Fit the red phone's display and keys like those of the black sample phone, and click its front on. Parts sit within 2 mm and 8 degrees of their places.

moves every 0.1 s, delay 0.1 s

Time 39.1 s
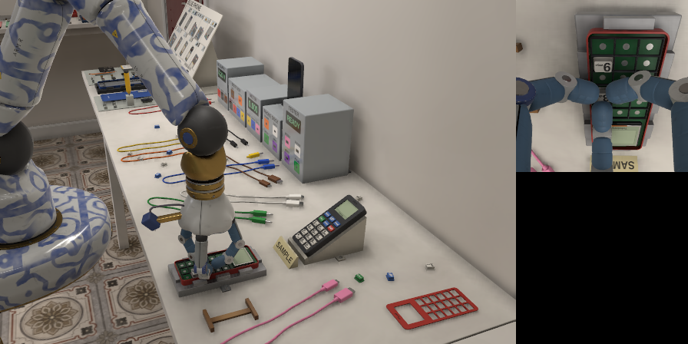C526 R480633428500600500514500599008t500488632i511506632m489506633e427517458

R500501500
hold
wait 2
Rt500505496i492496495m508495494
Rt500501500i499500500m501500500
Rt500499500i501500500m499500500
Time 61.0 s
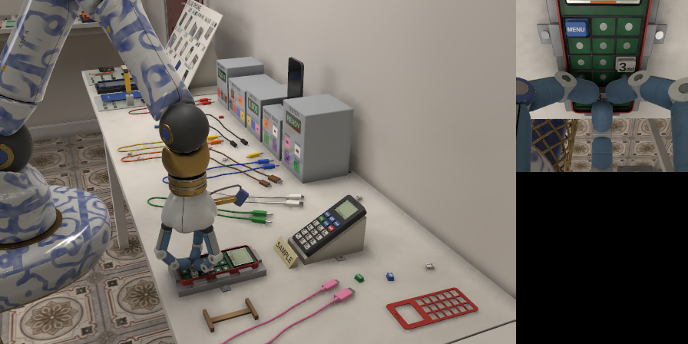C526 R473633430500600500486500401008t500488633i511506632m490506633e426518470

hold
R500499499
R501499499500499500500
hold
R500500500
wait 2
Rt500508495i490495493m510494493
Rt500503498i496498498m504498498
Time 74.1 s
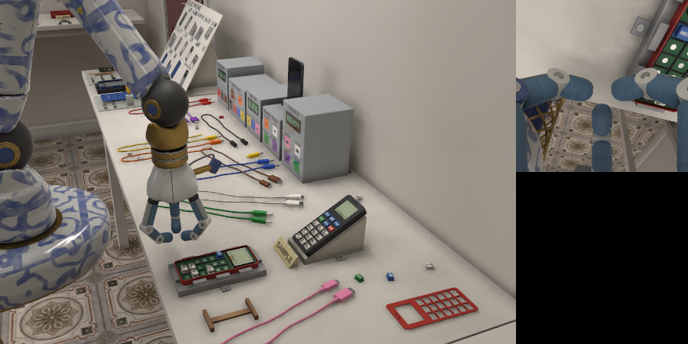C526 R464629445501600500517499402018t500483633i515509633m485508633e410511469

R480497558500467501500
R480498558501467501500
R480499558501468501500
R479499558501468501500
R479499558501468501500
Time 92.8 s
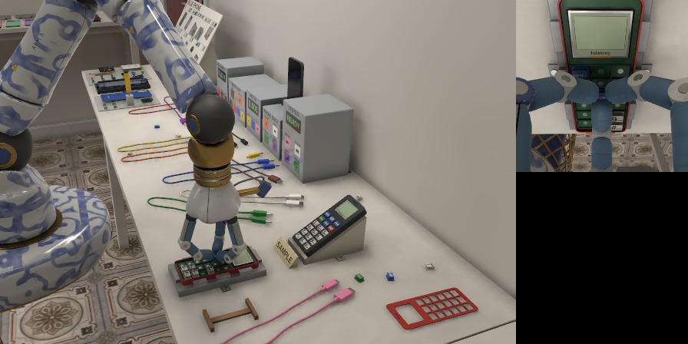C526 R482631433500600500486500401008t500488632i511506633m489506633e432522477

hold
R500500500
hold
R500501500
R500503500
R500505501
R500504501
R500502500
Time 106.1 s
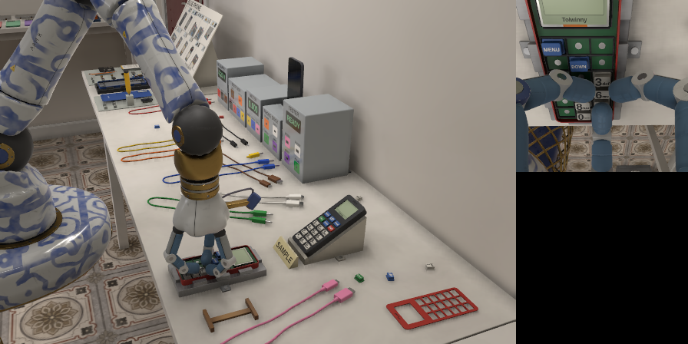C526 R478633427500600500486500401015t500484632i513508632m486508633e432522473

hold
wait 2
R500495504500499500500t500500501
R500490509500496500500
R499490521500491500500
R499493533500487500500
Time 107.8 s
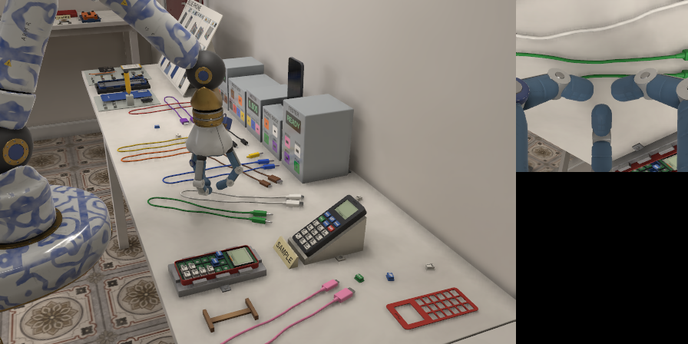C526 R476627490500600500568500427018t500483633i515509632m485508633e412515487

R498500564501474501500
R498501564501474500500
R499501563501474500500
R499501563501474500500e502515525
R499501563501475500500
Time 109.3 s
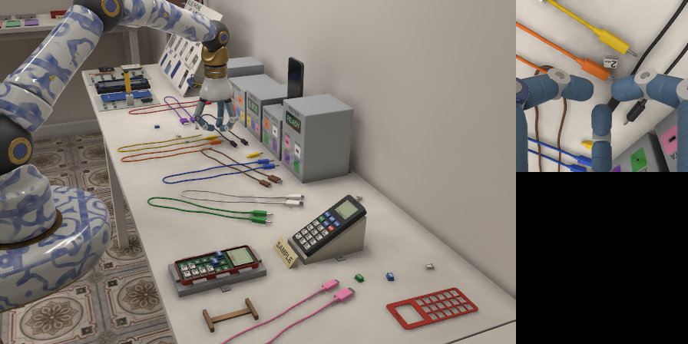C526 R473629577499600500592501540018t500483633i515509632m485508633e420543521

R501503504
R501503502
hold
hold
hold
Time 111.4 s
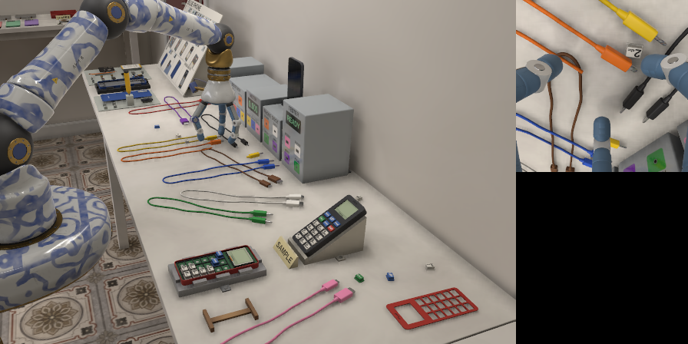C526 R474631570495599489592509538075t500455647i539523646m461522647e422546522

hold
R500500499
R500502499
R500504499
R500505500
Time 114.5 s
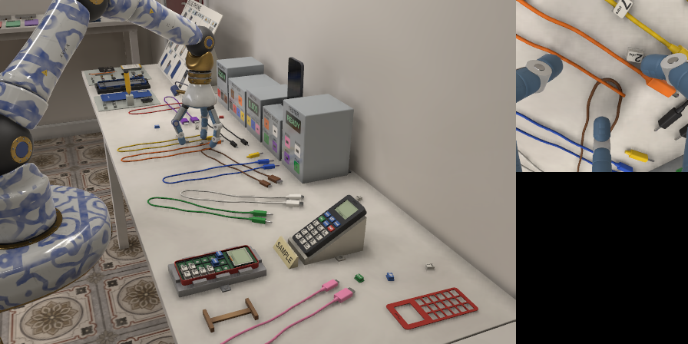C526 R462631565495599489592508537074t500455646i539522646m461522646e413537519

R499490505503502499500t500512488i490494488m510494488
R499493511503504498500t500510492i491495493m509495493
R499496515502506498500i491495498m509495498
R498501515502507499500i489494500m510494500
R498505513503507499500t500503500i491495500m509495500
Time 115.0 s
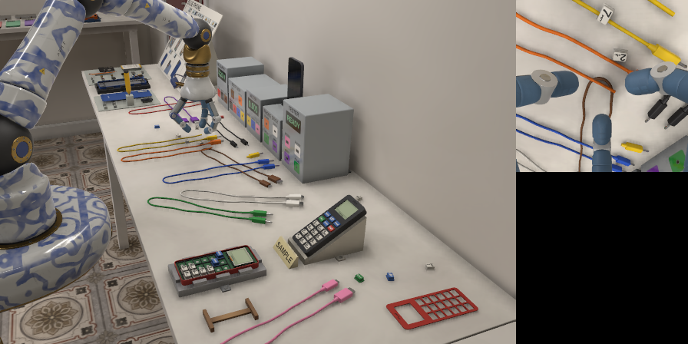C526 R462627569498600494595504532040t500472633i524514633m476514633e412535518

R499507509503505499500t500505500i495497500m505497500
R499507505503503499500t500507500i497498500m504498500
R500506503503502499500
R500504501503501499500t500504500
R500503501t500504500
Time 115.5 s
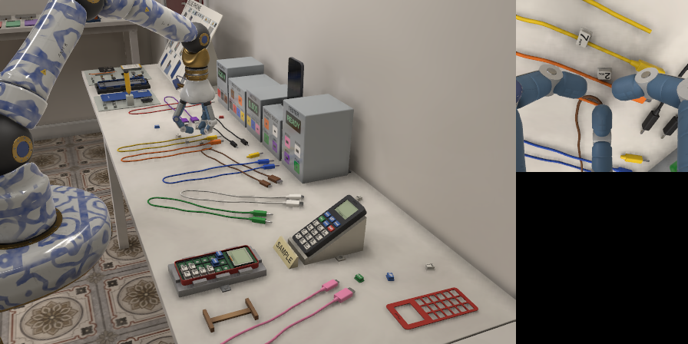C526 R461631574499600499597501524022t500478633i515509633m485509633e411537520

R500503500t500501499i498499498m502499498
R500503500t500504497i493496495m507496495
Rt500502500i500501500m499500500
R500501500i502501501m498501501
hold
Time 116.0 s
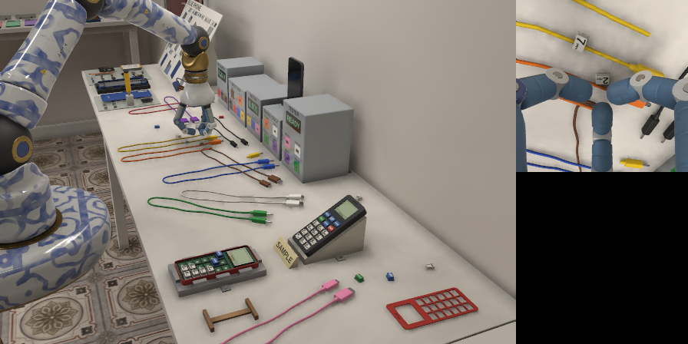C526 R461632574499600500597501524012t500483631i511506630m489506630e411537520

Ri502501501
hold
hold
R500508499500501499500
R500515499
R500515499
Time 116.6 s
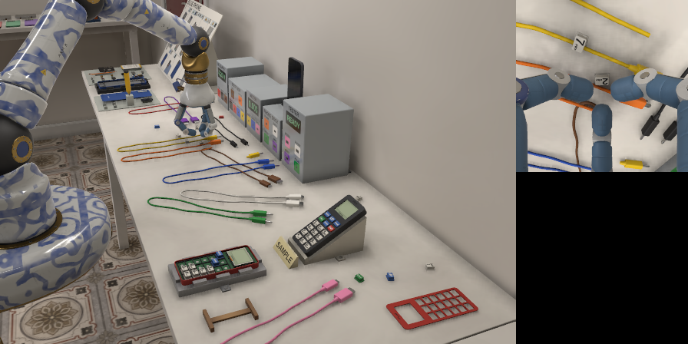C526 R461633574500600500597500524018t500483633i515508632m486508632e411537520

R500510499
R500506500
R500504500
R500502500
hold
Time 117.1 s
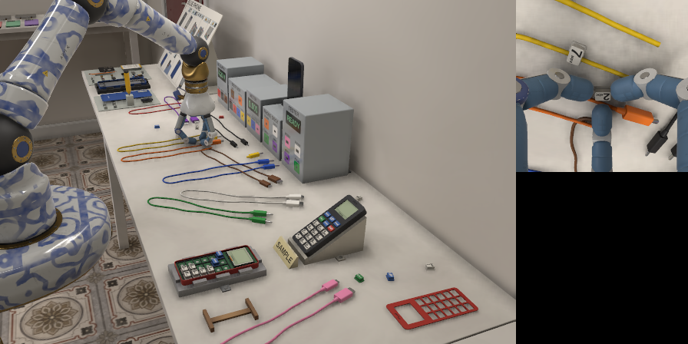C526 R461639574500600500597500523018t500483633i515508632m486508632e412539522

Rt500503500i498499500m502499500
Rt500505500i496498500m504498500
Rt500505500
Rt500504500i496498500m504498500
Rt500504498i495497497m505497497
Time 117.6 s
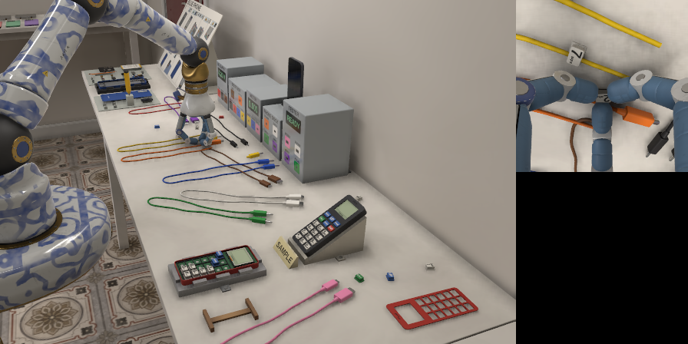C526 R461639574500600500597500523010t500488633i512507632m489507632e412539522

hold
Rt500502498
Ri495497496
Rt500503497m506497496
Rt500504497i494497495
Rt500505497i493496495m507496495
R500499499
R500496498t500506496i492495494m508495494
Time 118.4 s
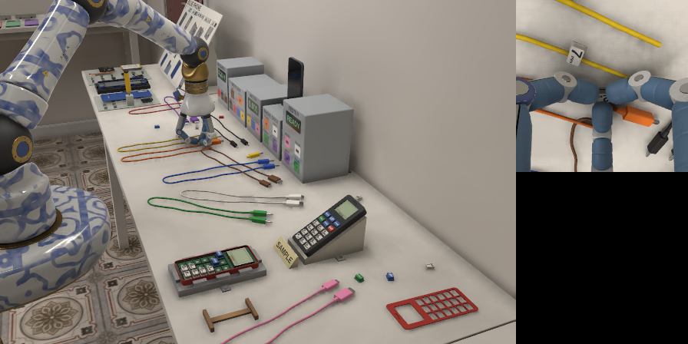C526 R461639574500600500597500523009t500488632i511506632m489506632e412539522

R501491494500499500500
R502488484500496500500t500507496i491495493m509494493
R503487472500493500500t500507495i490494492m510494492
R505486458500490501500
R507486448499487501500t500508494i489493491m511493491
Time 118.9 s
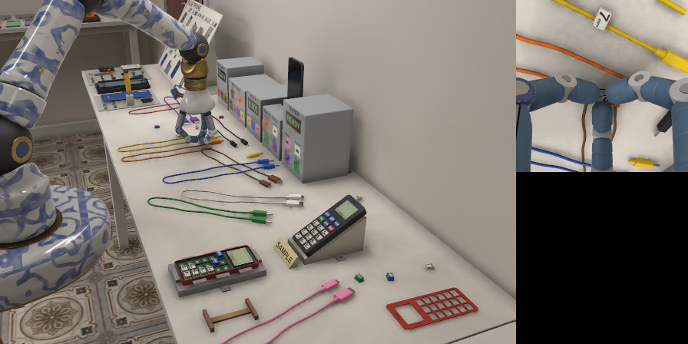C526 R462634566500600501595500530009t500488632i511506632m489506632e411534517

R507487441499485500500t500509494i488493491m512493490
R507489439499485500500
R507491438499485500500t500510493i487492489m513492489
R508493438499485501500i486492489m514491489e498482468
R508495438499485501500t500511492i486491488m515491487e498485470
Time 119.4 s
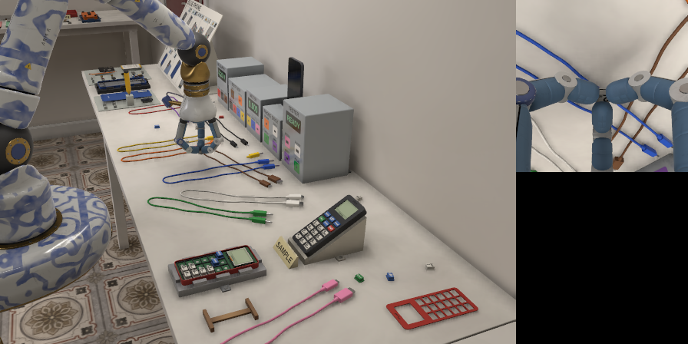C526 R466629535500600501584499554008t500488632i511506632m489506632e412520498

R508496437499485500500e498487470
R508498437499485500500t500512491i484491487m516490486
R507498437499485500500
R507499438499485501500
R508500438499485501500
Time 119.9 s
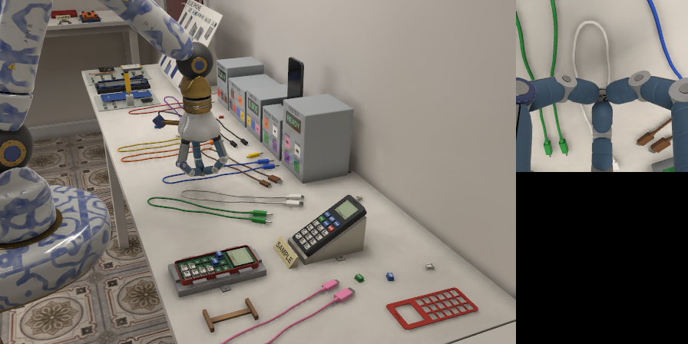C526 R470627502500600501566499575008t500488632i511506632m489506632e411514482

R508500438499486500500t500511492i485491487
R507500438499486500500
R507500437499485500500
R508501437499485500500m515491487
R508501438499485500500
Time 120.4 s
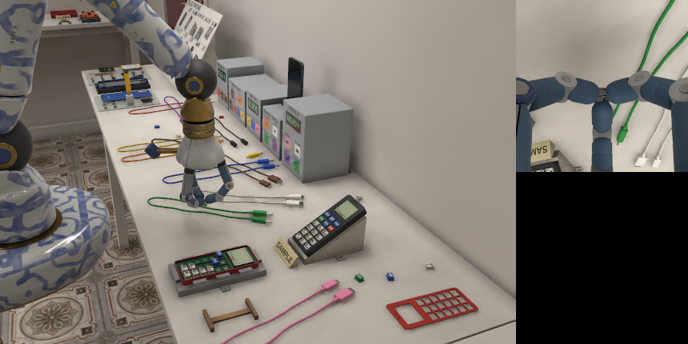C526 R474628470500600501544499590008t500488632i511506632m489506632e412512471

R508501438499485500500
R507501440499486500500
R506502445499487500500e515506489
R505503456499489500500
R504504468499492500500
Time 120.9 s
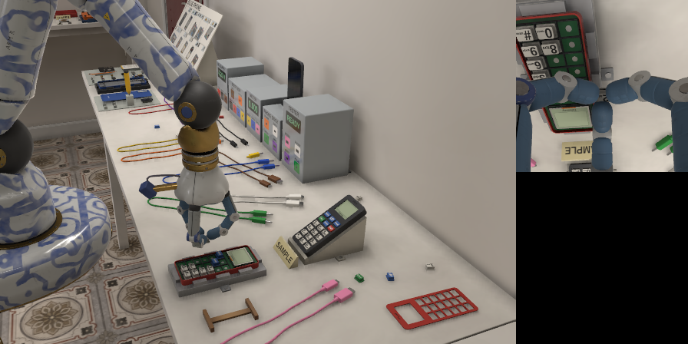C526 R477628440500600501521499598008t500488632i511506632m489506632e419514463

R503505480499495500500
R502505488499497500500
R501505495
R500504498
hold
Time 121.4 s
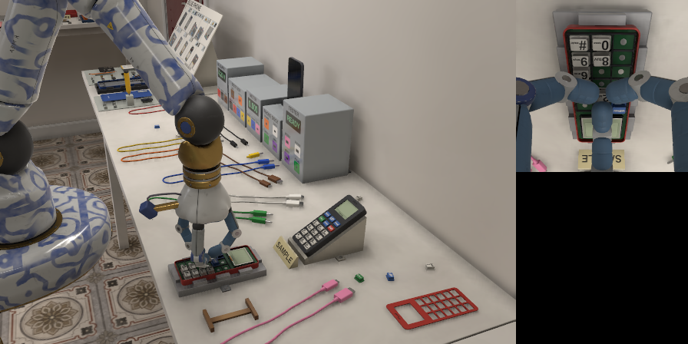C526 R478631432500600500514500599008t500488632i511506632m489506632e423516460

R500501500
hold
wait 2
R500502500
R499504500
R499504500
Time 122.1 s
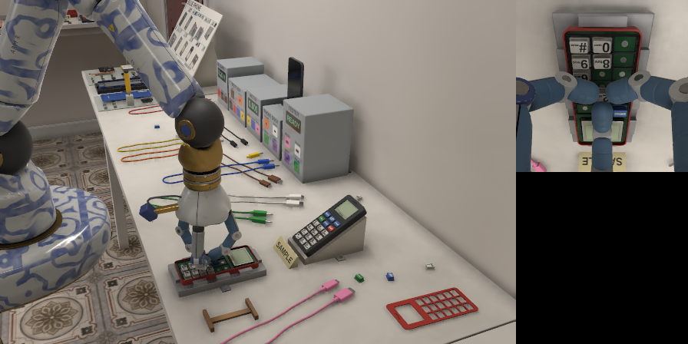C526 R478632432500600500514500599008t500488632i511506632m489506632e424516460

R500502500
hold
R500501500
hold
R500500500
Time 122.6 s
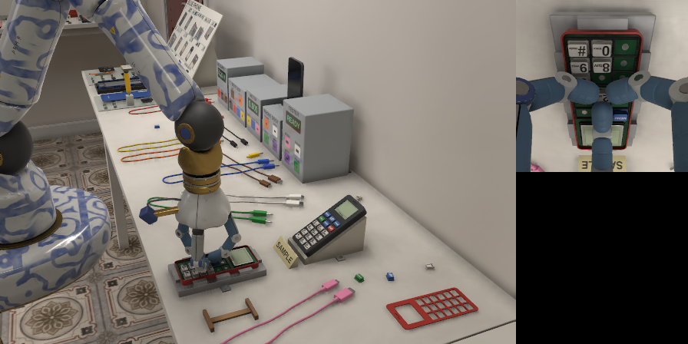C526 R478633432500600500514500599008t500488632i511506632m489506632e425516460

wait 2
Rt500508494i489493491m512492490
Rt500503498i496498497m504497497
Rt500499500i501500500m499500500
Rt500498500i501501500m499501500
Rt500497500i502501500m498501500
Rt500496500i504502500m496502500
Ri503502500
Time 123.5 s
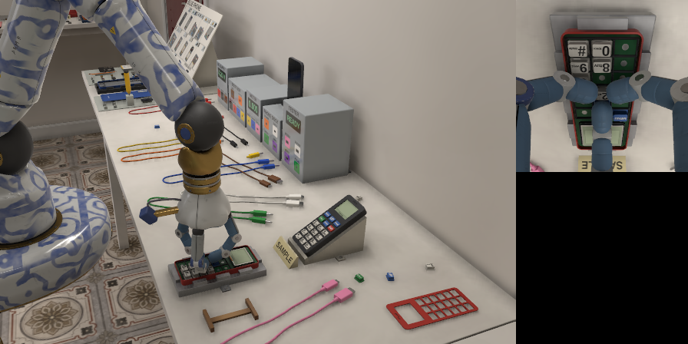C526 R478633432500600500514500599011t500487632i512507632m489507632e425516460

Rt500498500
hold
Rt500499500
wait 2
R499495504
R498490511
R495489526
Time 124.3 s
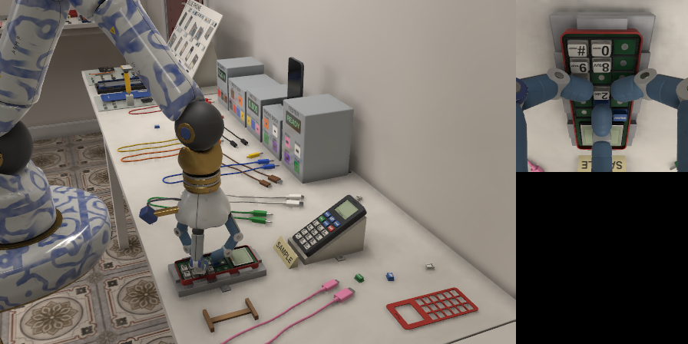C526 R478633432500600500514500599018t500483632i515509632m485508632e424516460

R493492541
R490494554
R489495561
R489496563
R489497564
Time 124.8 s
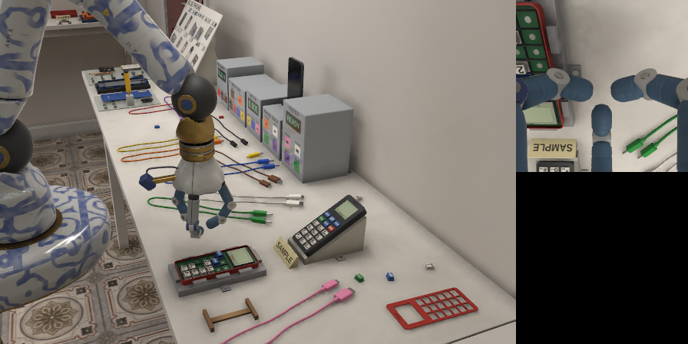C526 R474628454500600499514501599018t500483632i515509632m485508632e414512466

R488498564501500500500
R488499564501501500500
R488499564
R489499564
R489500565
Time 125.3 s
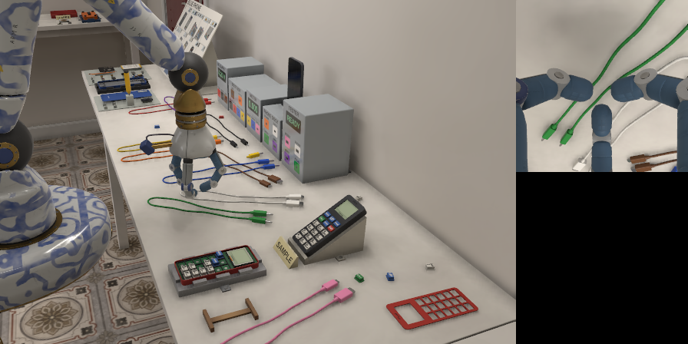C526 R468627484500600499515501599018t500483632i515509632m485508632e409511473

R488500564
R488501564501501500500
R488501564
R489501565e502510531
R488501565
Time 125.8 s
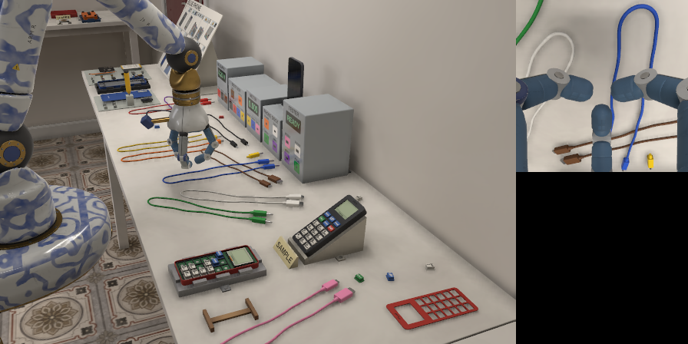C526 R462627517500600499516501599018t500483632i515509632m485508632e410514485

R488502564
R489503564
R489504563
R489505561
R490506555502501500500
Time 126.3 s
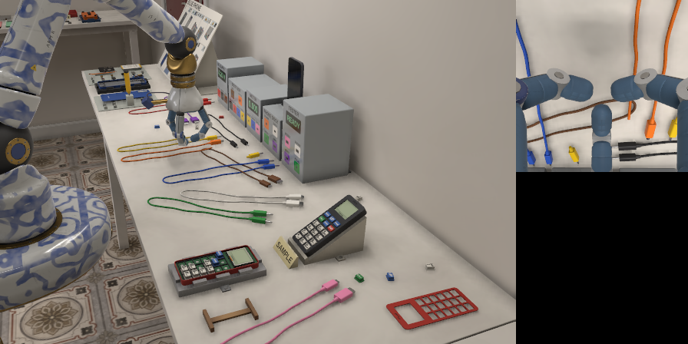C526 R455628554500600499516501599018t500483632i515509632m485508632e412523502

R493506545
R495505532
R497504521
R499504511
R500504505
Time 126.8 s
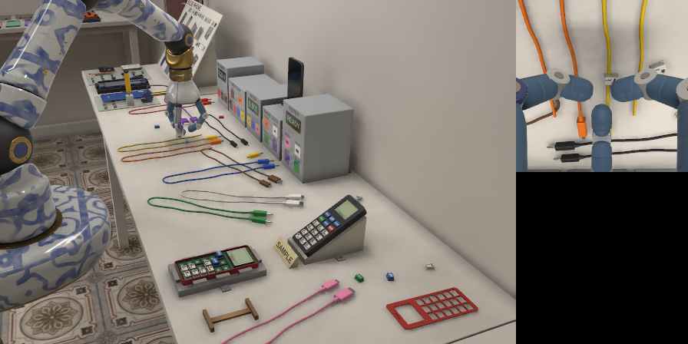C526 R451631575500600500517500599018t500483632i515509632m485508632e413532515

R500502502
R500501501
R500501500
hold
hold
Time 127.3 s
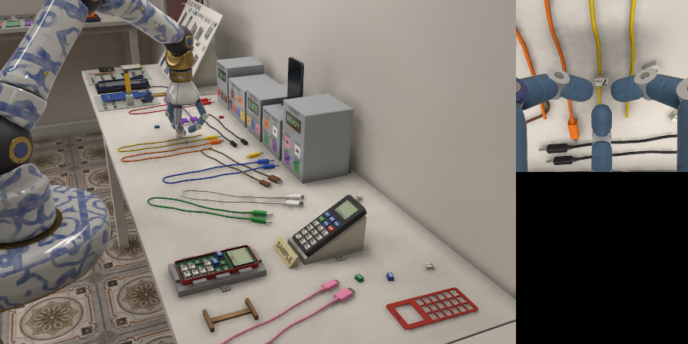C526 R451632577500600500517500599018t500483632i515509632m485508632e413533516

hold
R501508500
R501515500
R501515500
R500509500
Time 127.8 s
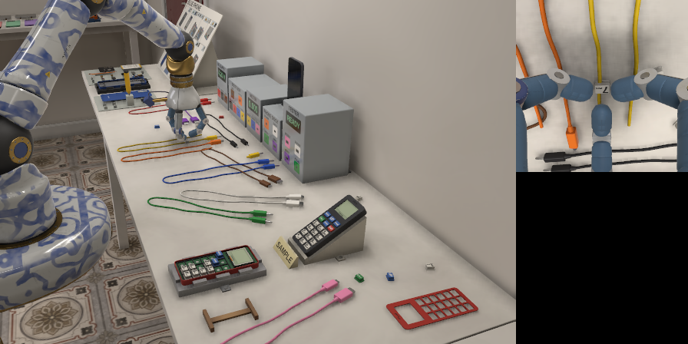C526 R451637577500600500517500599018t500483632i515509632m485508632e414534517

R500506499
R500504499
hold
R500500500
Rt500503500i498499500m502499500
Rt500505500i496498500m504498500
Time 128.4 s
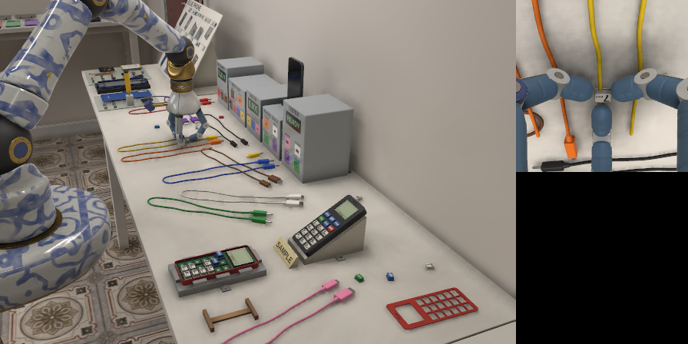C526 R451639577500600500517500599018t500483632i515509632m485508632e414536518

hold
Rt500504500i496498500m504498500
Rt500502499i497498498m503498498
Rt500508494i489493491m511494491
Rt500507495i490494492m511494492
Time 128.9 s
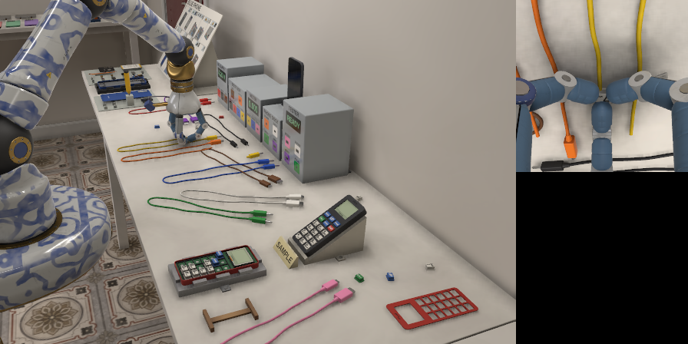C526 R451639577500600500517500599009t500488632i511507632m489506632e414536518

Rt500508495i489493492
Rt500509494i488493491m512493491
hold
Rt500510493i487492490m513493490
Ri486492489m514492489
R500496498t500511492
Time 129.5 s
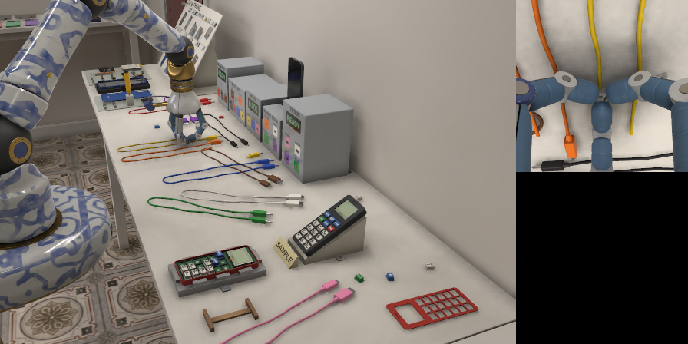C526 R451639577500600500517500599008t500488632i511506632m489506632e414536518

R501491493i485491488m515491488
R502487482t500512491i484491487m516491487
R504486470
R506486457
R507486446499499500500i485491487m515491487e493474469
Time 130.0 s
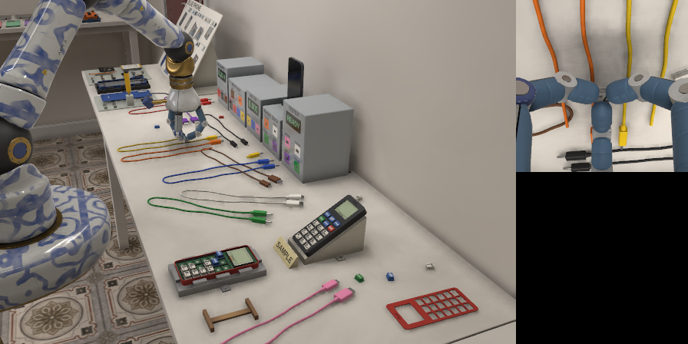C526 R452634568500600501517499599008t500488632i511506632m489506632e413530512

R508487441t500511492i485491488m515492488
R508489439
R508492439
R508494439i486492488
R508495438
